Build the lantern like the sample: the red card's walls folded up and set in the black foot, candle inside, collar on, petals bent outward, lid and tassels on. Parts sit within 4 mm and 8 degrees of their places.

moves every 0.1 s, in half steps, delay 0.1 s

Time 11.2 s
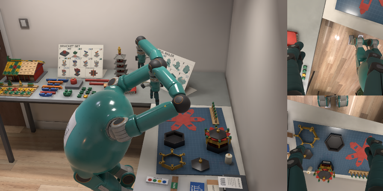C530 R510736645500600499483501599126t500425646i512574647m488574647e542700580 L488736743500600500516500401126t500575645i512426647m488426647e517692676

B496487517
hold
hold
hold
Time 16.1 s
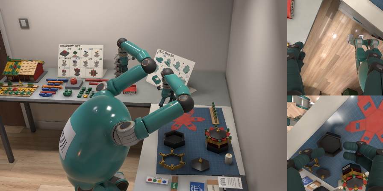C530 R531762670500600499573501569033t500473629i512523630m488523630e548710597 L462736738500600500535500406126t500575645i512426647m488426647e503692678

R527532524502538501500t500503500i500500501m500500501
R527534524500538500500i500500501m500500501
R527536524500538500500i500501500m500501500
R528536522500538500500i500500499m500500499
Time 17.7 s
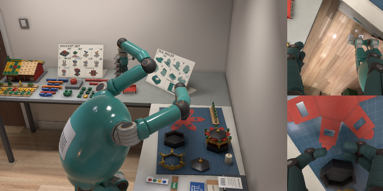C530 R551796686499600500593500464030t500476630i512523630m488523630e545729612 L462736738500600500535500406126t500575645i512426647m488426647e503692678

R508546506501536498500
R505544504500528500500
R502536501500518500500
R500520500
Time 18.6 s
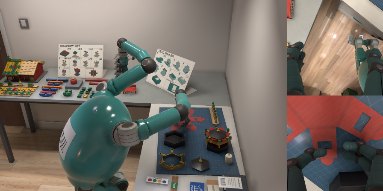C530 R552806687500600500583500444030t500476630i512523630m488523630e544735613 L462736738500600500535500406126t500575645i512426647m488426647e503692678

R503524505i500496500m500496500
R502526504t500503500i500496501m500496501
R502518501t500503500i500496501m500496501
R499510502i500495500m500495500
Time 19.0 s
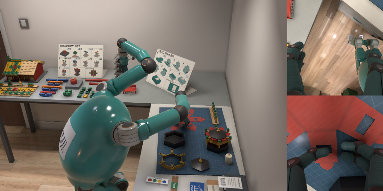C530 R552810688500600500583500445020t500481630i512518631m488518631e543738615 L462736738500600500535500406126t500575645i512426647m488426647e503692678

Rt500503500i500495500m500495500
Rt500503500i500495500m500495500
Rt500504500i500495500m500495500
Rt500504500i500495500m500495500
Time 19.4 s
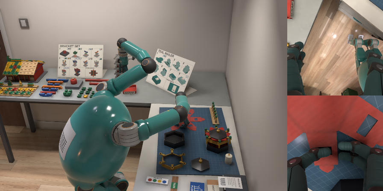C530 R552811688500600500583500445011t500484630i512513631m488513631e543738615 L462736738500600500535500406126t500575645i512426647m488426647e503692678

Rt500504500i500495500m500495500
Rt500504500i500495500m500495500
Rt500500499i500499500m500499500
R500494500t500502498i500498498m500498498
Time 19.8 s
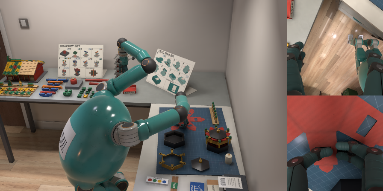C530 R552811688500600500583500445005t500487631i512509632m488509632e543738615 L462736738500600500535500406126t500575645i512426647m488426647e503692678

R500484500t500504496i500497497m500497497
R500464497t500505496i500496497m500496497
R497450488
R489444463t500506497e523452457
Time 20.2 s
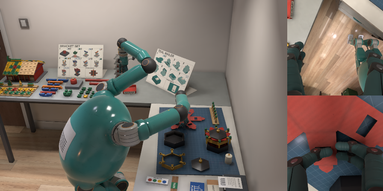C530 R552806688500600500583500445005t500486629i512509631m488509631e545734613 L462736738500600500535500406126t500575645i512426647m488426647e503692678

R478446434
R473456415
R469468407
R468476406
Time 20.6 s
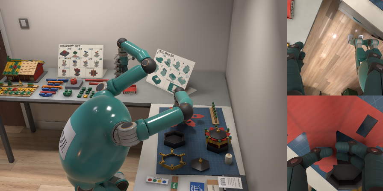C530 R547795673500600500583500445005t500486630i512509631m488509631e552724596 L462736738500600500535500406126t500575645i512426647m488426647e503692678

R468482406
R469486404
R467488403
R467492403e504480414
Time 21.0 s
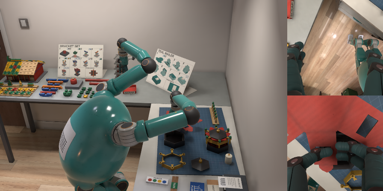C530 R541792653500600500583500444005t500486630i512509631m488509631e555719577 L462736738500600500535500406126t500575645i512426647m488426647e503692678

R467496403e499480415
R468502406
R468512411
R480524441500500500500
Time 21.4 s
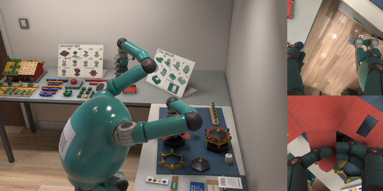C530 R534791632500600500583500444005t500486630i512509631m488509631e554717559 L462736738500600500535500406126t500575645i512426647m488426647e503692678

R491536473
R498526493
hold
hold
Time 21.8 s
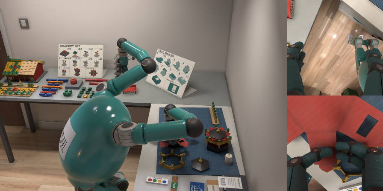C530 R532797626500600500583500444005t500486630i512509631m488509631e555720557 L462736738500600500535500406126t500575645i512426647m488426647e503692678

hold
R504512501506500502500
R507524501513498503500
R504528498510498503500
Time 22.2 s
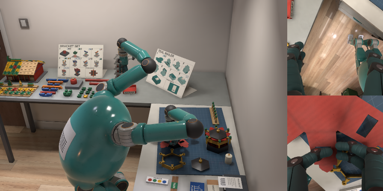C530 R532799627499600505583504445005t500486630i512509631m488509631e555722554 L462736738500600500535500406126t500575645i512426647m488426647e503692678

R501522498
R502514501
hold
hold
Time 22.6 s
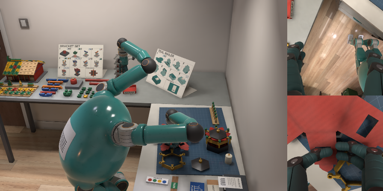C530 R533802627498600507584505445005t500486630i512509630m488509631e555724553 L462736738500600500535500406126t500575645i512426647m488426647e503692678

R500500500
hold
L503498505
L512492514506502499500
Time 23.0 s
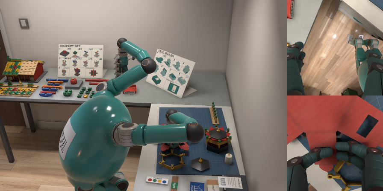C530 R533802626498600507584505445005t500486630i512509630m488509631e555724553 L462736738500600500535500406126t500575645i512426647m488426647e503692678

L525484530513504500500
L538476545517506501500e509516507
L554468558521510499500e514524511
L570462566524514499500e516528512
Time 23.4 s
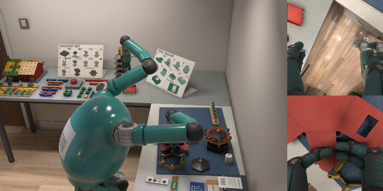C530 R533802627498600506584505445005t500487630i512509630m488509631e555724553 L470731747500599512531511406126t500575645i512426647m488426647e505695679

L589458568527518498500e516532512
L610456567528522497500e517536511
L630460562528528497500e517540511
L647466550525534497500e517544514
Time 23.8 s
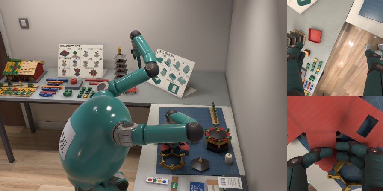C530 R533802627498600506584505445005t500487630i512509630m488509631e555724553 L493722762505595530515529406126t500575645i512426647m488426647e508702682

L659478534522538497500e517548514
L670494517517542498500e516548512
L675514498511544499500e514548511
L671532477504544501500e513550513
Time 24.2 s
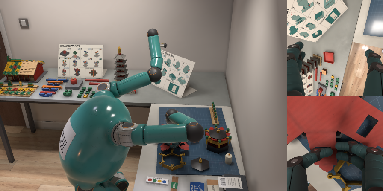C530 R533802627498600506584505445005t500487630i512509630m488509631e555724553 L529721766515591538488540409126t500575645i512426647m488426647e512713685

L662552460498544503500e512552514
L646568447492544504500e509546512
L626582437488542506500e509546512
L606588431485536509500e507542511
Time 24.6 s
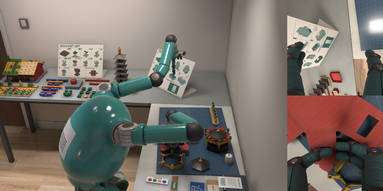C530 R533802627498600506584505445005t500486630i512509630m488509631e555724553 L560735754522594528459534416126t500575645i512426647m488426647e514723688

L585586432484532510500e502538507
L564582436484528510500e502534507
L545572443485522509500e502530504
L532558454487516507500e501522506
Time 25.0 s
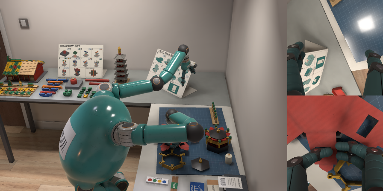C530 R533802627498600506584505445005t500487630i512509630m488509631e555724553 L574752740517598513440521423126t500575645i512426647m488426647e514730690

L520540468489510504500e499516504
L509522482493506502500
L502508494
hold
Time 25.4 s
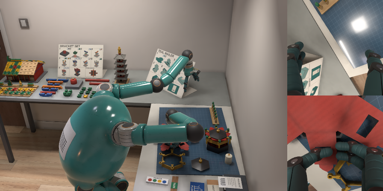C530 R533802627498600506584505445005t500487630i512509630m488509631e555724553 L576758735516599507435516425126t500575645i512426647m488426647e514732690

hold
hold
L501498498
L504496498501500498500
L507490498502502497500
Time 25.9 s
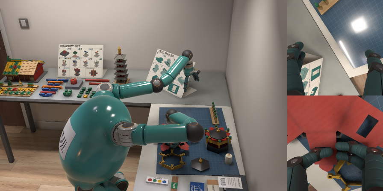C530 R533802627498600506584505445005t500487630i512509630m488509631e555724553 L577758735516598507436516425126t500575645i512426647m488426647e514732690

L512484494502502494500e499500502
L517476491503502492500e497498500
L521472486505504491500e498498499
L525466481504506488500e498498499
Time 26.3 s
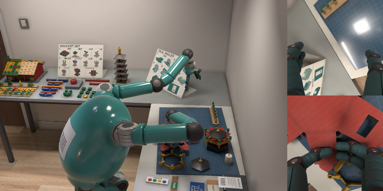C530 R533802627498600506584505445005t500487630i512509630m488509631e555724553 L580753733521597510435522427126t500575645i512426647m488426647e514731690

L529464477506506487500e500498500
L532460472507506485500e500498500
L534460466506508487500e497494500
L535460459506512487500e498496503
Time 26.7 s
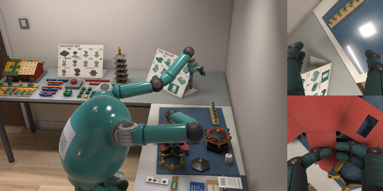C530 R533802627498600506584505445005t500487630i512509630m488509631e555724553 L587745727531594513434531432126t500575645i512426647m488426647e514730690

Rt500507496i500496499m500496498 L534462450506514487500e500496503
L533468442504514488500e500498500
L532472436503514490500e499496502
L529482431503516492500e500498503
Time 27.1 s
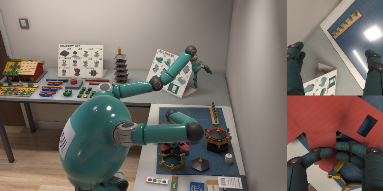C530 R533802627498600507584505445005t500487630i512509631m488509631e555724553 L595737715541590513431540440126t500575645i512426647m488426647e514729691

L524490427502518494500e501500498
L520500424501518498500e500502497
L516508421500518503500e500496497
L511522425501516506500e501500498
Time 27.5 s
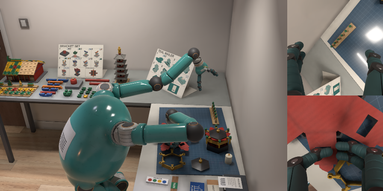C530 R532802627498600506584505445005t500487630i512509631m488509631e555724553 L599737699543590509424541450126t500575645i512426647m488426647e514729690

L506526428499514507500e498502499
L501538432497514510500e498504503
L494550437496512515500e499504504
L489552443498510516500e502502501
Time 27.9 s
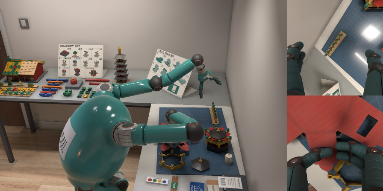C530 R533802627498600506584505445005t500487630i512509631m488509631e555724553 L599745684537593505417535458126t500575645i512426647m488426647e514729690

L484556452496508518500e500506503
L481558460495506519500e500506503
L478560467497502520500e500504503
L477556471497500520500e499502502
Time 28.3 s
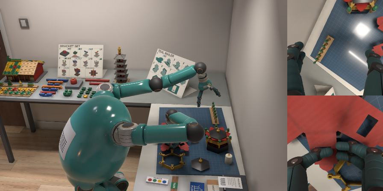C530 R533802627498600506584505445005t500487630i512509631m488509631e555724553 L594757675524597502411523461126t500575645i512426647m488426647e514730690

L476554479496498518500e502506504
L477552484496498518500e502504504
L479546488496498518500e499502502
L479540491498496516500e500504500
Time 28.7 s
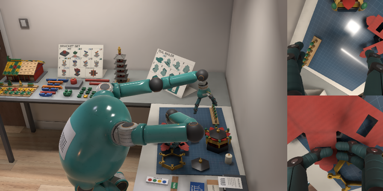C530 R533802627498600506584505445005t500487630i512509631m488509631e555724553 L589768671510599501409510459126t500575645i512426647m488426647e514731691

L479532494497496513500e502502504
L482528496499496512500e502502501
L488522499498498509500e500504500
L491516498501498506500e500504500
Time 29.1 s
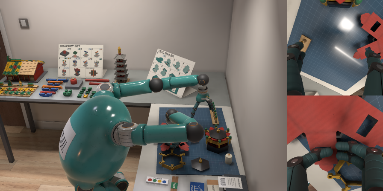C530 R533802627498600506584505445005t500487630i512509631m488509631e555724553 L585774670502600500410502457126t500575645i512426647m488426647e514732691

L493508499500498503500
L497502500
L499502502499500502500
hold
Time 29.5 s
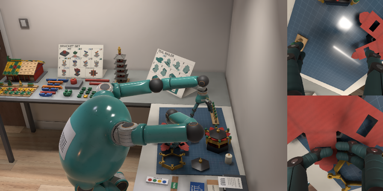C530 R533802627498600506584505445005t500487630i512509631m488509631e555723553 L584776670500600500410500456126t500575645i512426647m488426647e514733692

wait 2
Lt500491504i500505502m500505502
Lt500459511i500518507m500518507
Lt500427506i500541510m500541510
Lt500405487i500551508m500551508
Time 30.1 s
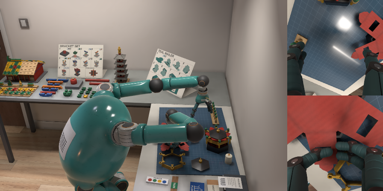C530 R533802627498600507584505445005t500487630i512509631m488509631e555723553 L584776670500600500410500456101t500553654i512435651m488435651e514733692

Lt500419473i500549503m500549503
Lt500450475i500530499m500530499
hold
Lt500483488i500513498m500513498
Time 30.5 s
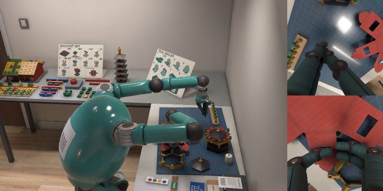C530 R533802627498600507584505445005t500487630i512509631m488509631e555723553 L584776670500600500410500456000t500477643i512476657m488476657e514733692

Rt500505496 Lt500483487i500514498m500514498
Rt500502498i500498499m500498499 Lt500486489i500513499m500513499
R500500500t500499500i500501500m500501500 Lt500484487
Rt500498500i500502500m500502500 Lt500485487
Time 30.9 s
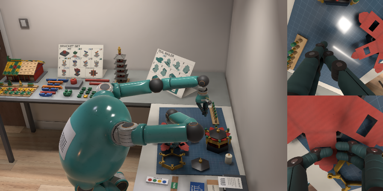C530 R533802626498600506584505445005t500487630i512509631m488509631e555723553 L584776670500600500410500456000t500478643i512475658m488475658e514733692

Rt500497500i500504500m500504500 Lt500483486i500510499m500510499
Rt500495500i500505500m500505500 Lt500482485
Rt500490501i500512500m500512500 Lt500481484i500509499m500509499
R504482498i500511500m500511500 Lt500483485
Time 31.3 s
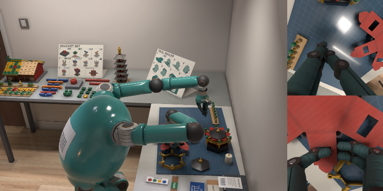C530 R533802626498600506584505445016t500481630i512515631m488515631e555723553 L584776670500600500410500456000t500478642i512474658m488474658e514733692

R508456496t500494500 Lt500483484
R536446487 Lt500484485
R569450473498502499500t500500499e482472455 Lt500483484
R591458465e480478451
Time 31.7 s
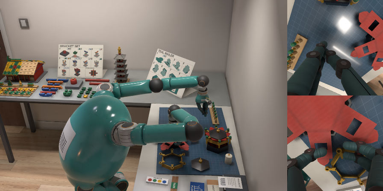C530 R540792624498600506583505445030t500475630i512523631m488523631e552718547 L584776670500600500410500456000t500478642i512474658m488474658e514733692

R598462463497500500500e482484458 Lt500483484
R599466461496500499500 L485502490t500486486i500509499m500509499
R599468461 L462508480t500483483
R600470464 L436514468t500484485e485530564
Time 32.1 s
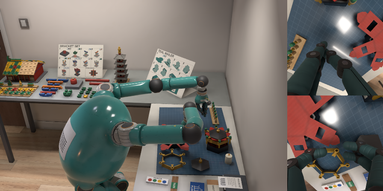C530 R562785616499600505583504445030t500476629i512523631m488523631e549716539 L580776668500600500410500456000t500478641i512475658m488475658e513736696

R600470464496500499500 L418514458500500500500t500486486e480512571
R599472461 L408516452e479492565
R599474461 L403520452e479482555
R601476463497500498500 L404520450t500486486i500509499m500509499e483488540
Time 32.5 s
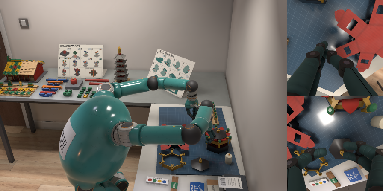C530 R583779608498600503583503444030t500476629i512523631m488523631e549716539 L562780659501600501410501456000t500479640i512476658m488476658e509736710

R601478463 L404522450t500486486i500508499m500508499e489504524
R601482463497500498500 L406524451i500509499m500509499e492516517
R602486461497500498500 L410526452t500486486i500507500m500507500
R582502468 L430532463
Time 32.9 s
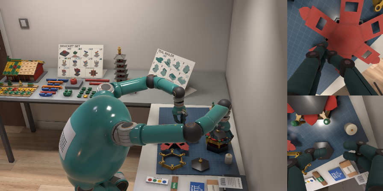C530 R605774600499600501583501445030t500476629i512523631m488523631e552718546 L542785649501600500410501456000t500479640i512476658m488476658e507738714

R555516479 L457534477t500486486i500508499m500508499
R527520491 L479528488
R510510497
Lt500487487
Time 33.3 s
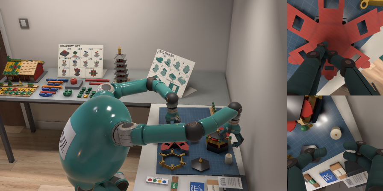C530 R612777597500600501583501445030t500476629i512523631m488523631e553720550 L535790645501600500410501456000t500480640i512477658m488477658e507742714

hold
Lt500486487
Rt500497504i500503503m500503503 L500500500t500487488
Rt500484513i500516512m500516512
Rt500470517i500535517m500535517 Lt500486487
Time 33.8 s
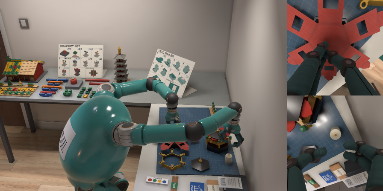C530 R612777597500600501583500445039t500472634i512527635m488527635e553720550 L535790645500600500410500456000t500480640i512477657m488477657e507742714

Rt500456512i500544512m500544512 Lt500487488
Rt500464504i500531504m500531504
Ri500516499m500516499 Lt500486488
Rt500492498i500508499m500508499 Lt500487489
